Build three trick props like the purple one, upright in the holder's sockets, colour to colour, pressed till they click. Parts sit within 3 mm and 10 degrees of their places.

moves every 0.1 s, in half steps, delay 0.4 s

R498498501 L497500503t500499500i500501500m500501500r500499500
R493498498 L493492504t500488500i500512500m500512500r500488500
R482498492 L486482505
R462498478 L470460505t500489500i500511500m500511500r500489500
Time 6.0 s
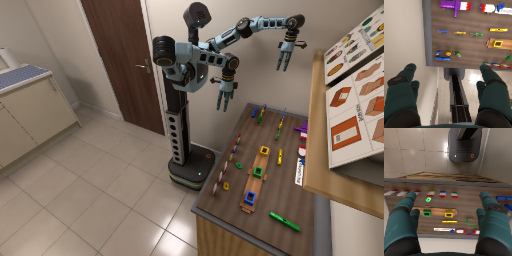C542 R540633450500600500542500591112t519434631i519566631m481566631r481434631e469557430 L632607508500600500458500409112t519566631i519434631m481434631r481566631e582568564

R439498461 L453438504t500489500i500511500m500511500r500489500
R416496444 L436414503t500496501i500507501m500507501r500493501
R398496433 L423398504t500482500i500528500m500528500r500472500
R390498426e379572514 L419388505t500497499i500503499m500503499r500497499
R389498425e382548545 L417386506t500501499i500498499m500498499r500502499
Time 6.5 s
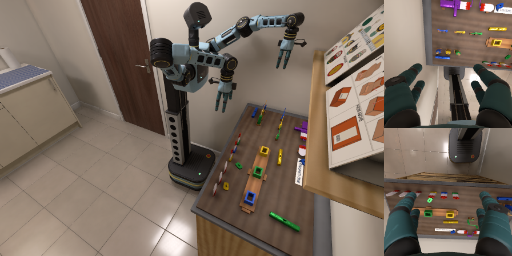C542 R536632447500600500542500591112t519434631i519566631m481566631r481434631e462561428 L629602509500600500458500409089t519552631i519447631m481447631r481553631e580565566

R391498428 L423392506t500505500i500491499m500491499r500509499
R394496431 L433406509t500502500e448468471
R398496435 L444424506e433464458
R405496437e438518566 L457442506e428466457
R414496442e449534545 L469458504e445476468
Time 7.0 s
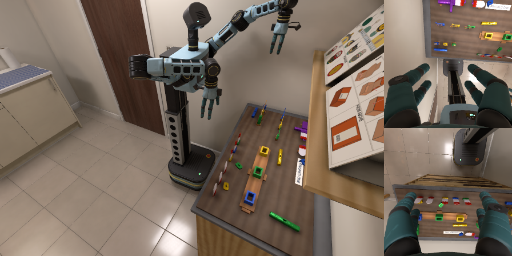C542 R514632431501600501542498591112t519434631i519566631m481566631r481434631e437573433 L613579509500600500458500409075t519546631i519455632m481455632r481545632e572557566

R433498455e463544522 L481474503499500498500e470488484
R455498473e475540508
R478498487e487526501 L500498506
hold
hold
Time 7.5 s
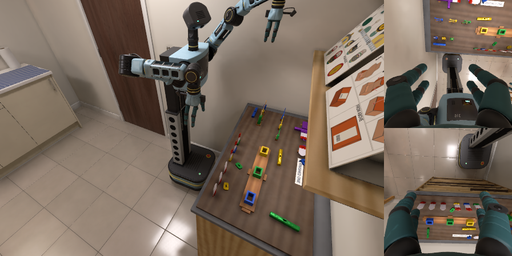C542 R496632418501600501542499591112t519434631i519566631m481566631r481434631e424579445 L604567509500600500458500409076t519546631i519454631m481454631r481546631e560551559

hold
hold
hold
hold
R500498506
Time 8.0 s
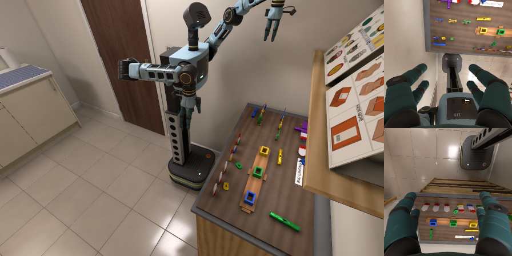C542 R493632416500600500542500591112t519434631i519566631m481566631r481434631e422582446 L604567509500600500458500409076t519546631i519454631m481454631r481546631e560551559

R498498507
hold
hold
R498498504
hold
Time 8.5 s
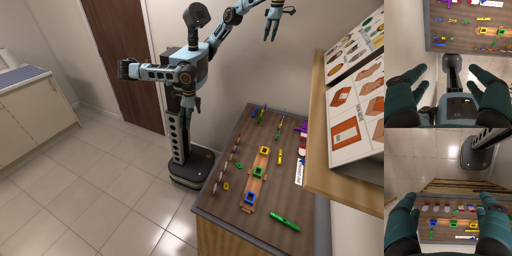C542 R493632417500600500542500591112t519434631i519566631m481566631r481434631e422582446 L604567509500600500458500409076t519546631i519454631m481454631r481546631e560551559

hold
L501512504
L501528504e504492526
L500552506e510486547
L498570504500500500500e516490558
L497570505e521494554
L497556503e522500540
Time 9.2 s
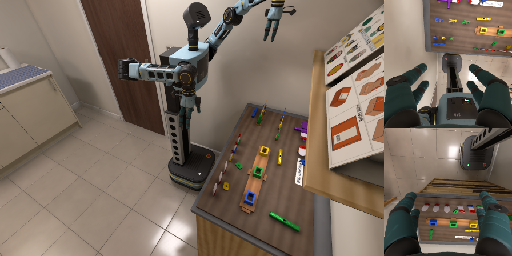C542 R493631417500600500542500591112t519434631i519566631m481566631r481434631e422582446 L604568509500600500458500409076t519546631i519454631m481454631r481546631e560550561

L497532503e516502524
hold
L497504503
L498500504
hold
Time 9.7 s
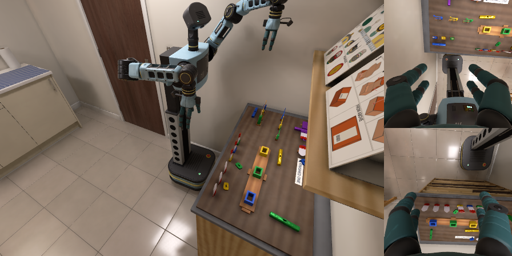C542 R493631417500600500542500591112t519434631i519566631m481566631r481434631e422582446 L604581509500600500458500409076t519546631i519454631m481454631r481546631e564549570

hold
hold
hold
L498498507
hold
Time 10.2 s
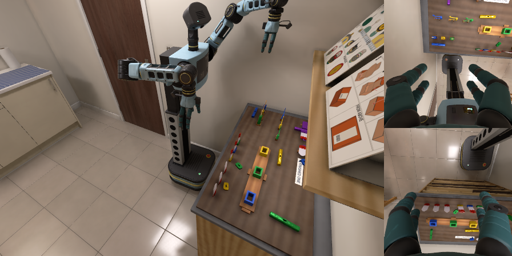C542 R493631417500600500542500591112t519434631i519566631m481566631r481434631e422582446 L604582509500600500458500409076t519546631i519454631m481454631r481546631e564549571

hold
hold
hold
hold
B502496497
B505488491
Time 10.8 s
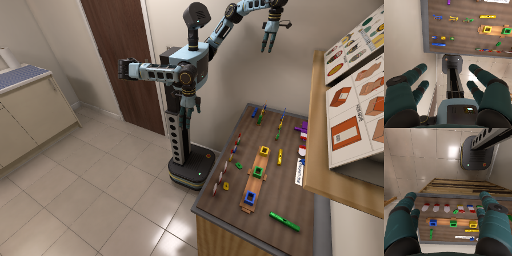C542 R493631417500600500542500591112t519434631i519566631m481566631r481434631e422582446 L604582510500600500458500409076t519546631i519454631m481454631r481546631e564549571

B509479483
B512471476
B516463470
B518456465
B520450461
B522445457
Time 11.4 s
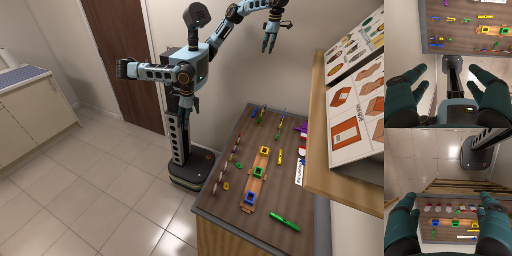C542 R489631412500600500545500589112t519434631i519566631m481566631r481434631e418582441 L603582502500600499455499411076t519546631i519454631m481454631r481546631e565549560

B524441454
B525438451
B525437450
B524437450
B524438451
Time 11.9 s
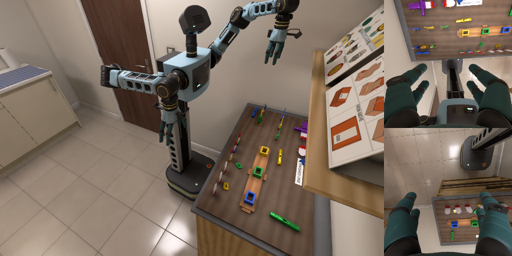C542 R470631385500600500557500582112t519434631i519566631m481566631r481434631e403582423 L595582458500600500443500418076t519546631i519454631m481454631r481546631e565549521

B523440453
B522445456
B520450460
B518456465
B516463471
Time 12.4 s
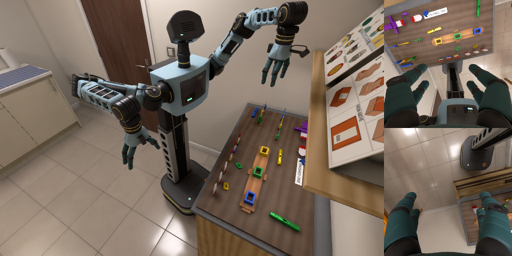C542 R439632356500600500570500571112t519434631i519566631m481566631r481434631e380582406 L575582405500600500430500429076t519546631i519454631m481454631r481546631e557549473

B513471477
B509479483
B505488490
hold
hold
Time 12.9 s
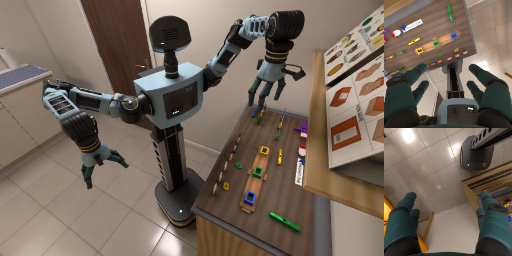C542 R414632338500600500579500561112t519434631i519566631m481566631r481434631e363582397 L555582370500600500421500438076t519546631i519454631m481454631r481546631e547549443

hold
hold
hold
hold
hold
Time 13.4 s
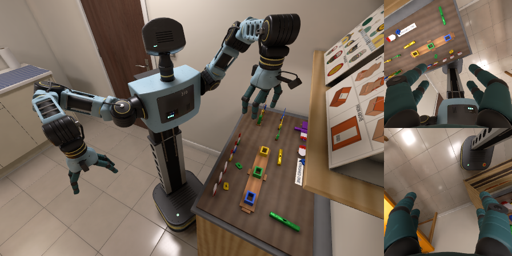C542 R409631336500600500580500560112t519434631i519566631m481566631r481434631e361582395 L551582365500600500420500440076t519546631i519454631m481454631r481546631e546549438

hold
hold
hold
hold
hold
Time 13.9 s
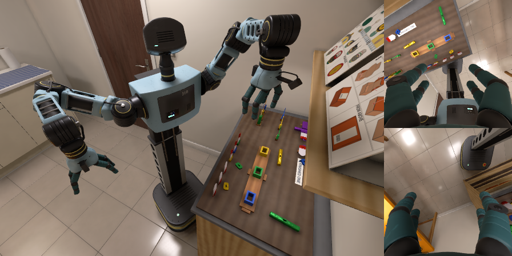C542 R409632336500600500580500560112t519434631i519566631m481566631r481434631e361582395 L551582364500600500420500440076t519546631i519454631m481454631r481546631e545549438

L500500503
L502506506500500503500
L506518513502500509500e524510503
L510536520506498516500e545520506
L515554529511498525500e567532510
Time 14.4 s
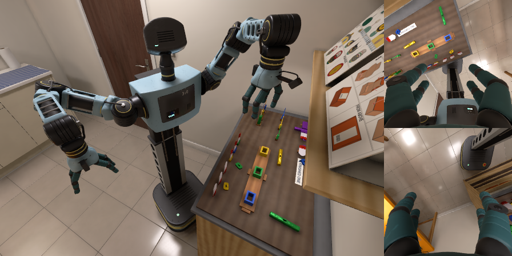C542 R409631336500600500580500560112t519434631i519566631m481566631r481434631e361582395 L551582364500600500420500440076t519546631i519454631m481454631r481546631e545549438

L517568538514496531500e587546517
L520578549515496535500e603562526
L522582561512494538500e614580541
L526582575510492539500e617598557
L533580588506486537500e614614575
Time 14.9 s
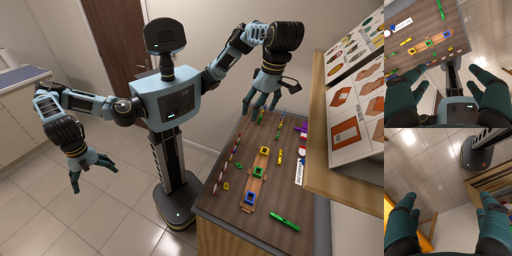C542 R409631336500600500580500560112t519434631i519566631m481566631r481434631e361582395 L552588367491599504420495440076t519546631i519454631m481454631r481546631e555553440

L539576602504480531500e603624593
L547572611500472524500e588636615
L553568621499464517500e564636633
L560566631498456507500e536624647
L561562641499448496500e507608659
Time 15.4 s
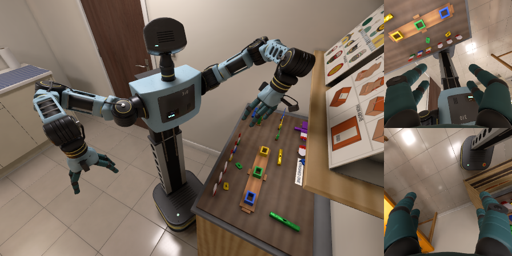C542 R409631336500600500580500560112t519434631i519566631m481566631r481434631e361582395 L557605381465593510428479434076t519546631i519454631m481454631r481546631e579573453

L557558647502442485500e481588663
L552552646509438476500e459562659
L543544643513436470500
Re502500496 L535534637518440466500e431516630
L526526626521444463500e425500611
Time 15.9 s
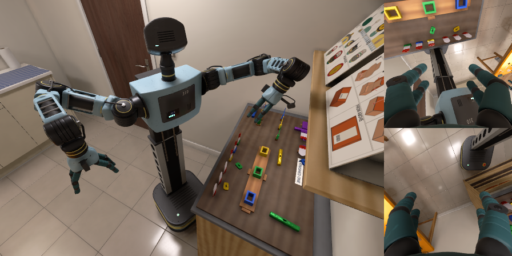C542 R409631336500600500580500560112t519434631i519566631m481566631r481434631e361582395 L568619406457590496451473417076t519546631i519454631m481454631r481546631e586598484

L518518612524452463500e428484590
L513510593522460465500e435474571
L507504574520468472500e447476552
L504500553516478478500e462480533
L504500531511486488500
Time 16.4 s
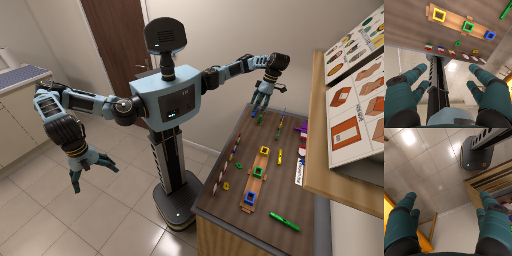C542 R409631336500600500580500560112t519434631i519566631m481566631r481434631e361582395 L577628435481598490488488402076t519546631i519454631m481454631r481546631e572602511

L502500514
hold
hold
hold
hold
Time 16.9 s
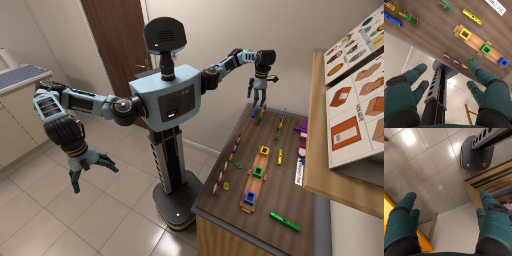C542 R409631336500600500580500560112t519434631i519566631m481566631r481434631e361582395 L579629448500600500506500400076t519546631i519454631m481454631r481546631e564599518

hold
hold
L499500498
L497500497
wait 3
L506504510
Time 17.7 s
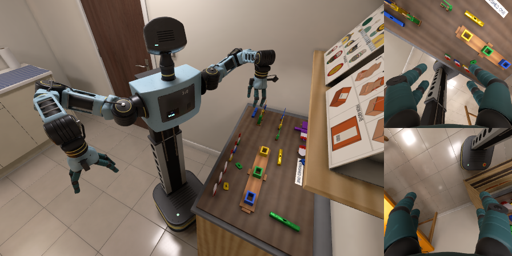C542 R409631336500600500580500560112t519434631i519566631m481566631r481434631e361582395 L579629448500600500506500400076t519546631i519454631m481454631r481546631e565599518

L514510522500496500500
L528522544500490500500
L541532562500484500500
L553544581499478498500
L559554592499472498500
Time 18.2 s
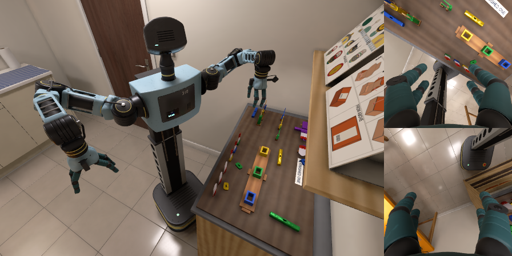C542 R409631336500600500580500560112t519434631i519566631m481566631r481434631e361582395 L580629449500600500506500400076t519546631i519454631m481454631r481546631e563598519

L565562598500466497500
L566566599502460499500e445494525
L566566599502456499500e456496517
L566566599502454499500e468500512
L565564598502454499500e478500509
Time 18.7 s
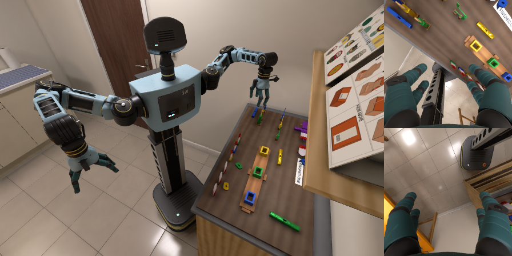C542 R409631336500600500580500560112t519434631i519566631m481566631r481434631e361582395 L591639464500600499523499403076t519546631i519454631m481454631r481546631e550596527

L566562599502454499500e488500505
L566560599502454499500e498502501
L567560601502454499500e509504498
L569558602502454499500e517512495
L570558601503456497500
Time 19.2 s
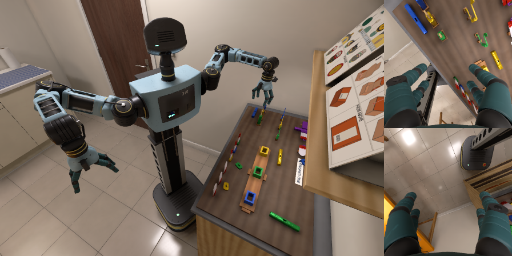C542 R409631336500600500580500560112t519434631i519566631m481566631r481434631e361582395 L604653485499600499552500415076t519546631i519454631m481454631r481546631e543596530

L570558601503460497500
L569556599503464497500
L564552593502468499500
L556548581502474499500
L543538561503482497500
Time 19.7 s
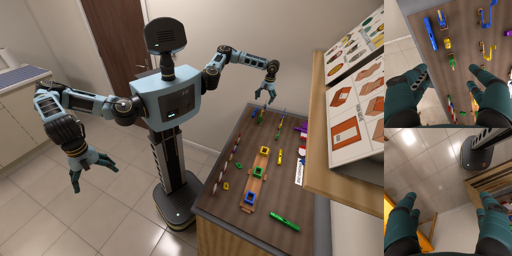C542 R409631336500600500580500560112t519434631i519566631m481566631r481434631e361582395 L619665506499600499576500436076t519546631i519454631m481454631r481546631e547598529

L530530540503490497500
L517516520
hold
hold
hold
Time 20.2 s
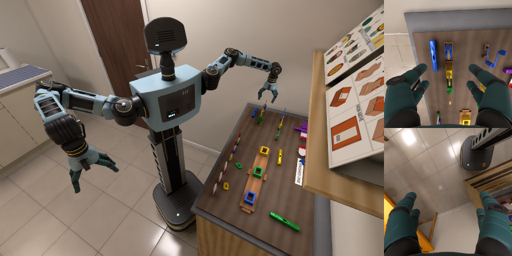C542 R409631337500600500580500560112t519434631i519566631m481566631r481434631e361582395 L630675522499600500586501450076t519546631i519454631m481454631r481546631e556601525

hold
hold
hold
L499500496
hold
hold
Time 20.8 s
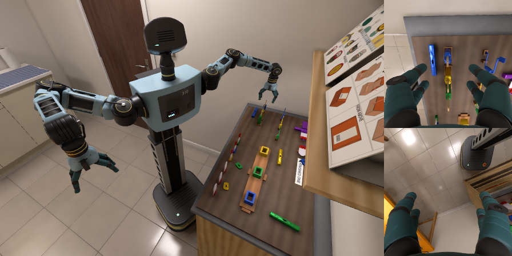C542 R409631336500600500580500560112t519434631i519566631m481566631r481434631e361582395 L631676523500600500587500450076t519546631i519454631m481454631r481546631e557601524

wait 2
L497514500500498500500t500489500i500511500m500511500r500489500e498510501
L497534500
L497558500499496498500t500489500i500511500m500511500r500489500
L497572500t500488500i500511500m500511500r500489500
L498574501t500488500i500512500m500512500r500488500
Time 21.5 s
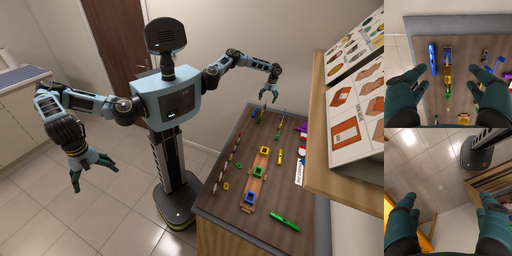C542 R409631336500600500580500560112t519434631i519566631m481566631r481434631e361582395 L631676523500600500587500450073t519544631i519455631m481455631r481545631e557601524

L498568501500498500500t500488500i500512500m500512500r500488500
L499552498t500487499i500513499m500513499r500487499
L499536498t500492499i500513499m500513499r500487499
L497520500t500494500i500506500m500506500r500494500
Lt500496500i500505500m500505500r500495500
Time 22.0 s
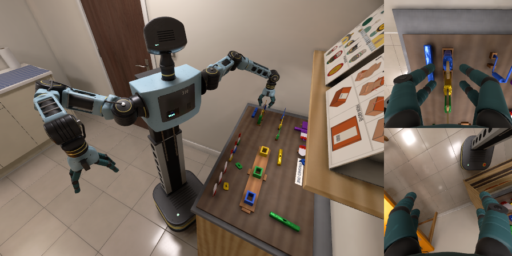C542 R409631336500600500580500560112t519434631i519566631m481566631r481434631e361582395 L630690523500600500588500452036t519525631i519473632m481473632r481527632e560605522

Lt500498500i500504499m500503499r500497499
Lt500493497i500514495m500512495r500488495
L500500500t500487494i500522490m500520491r500480491
L500498500t500485493i500524489m500520490r500480490
L500486500t500484494i500524489m500515493r500485493
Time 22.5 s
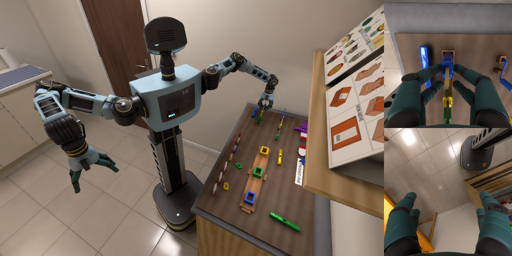C542 R409631336500600500580500560112t519434631i519566631m481566631r481434631e361582395 L630695523500600500588500452018t519516631i519482631m481484631r481516631e562606521

L499472498t500485494
L499450498e479490513
L497428497e475488517
L496400493e468484521
L491380484
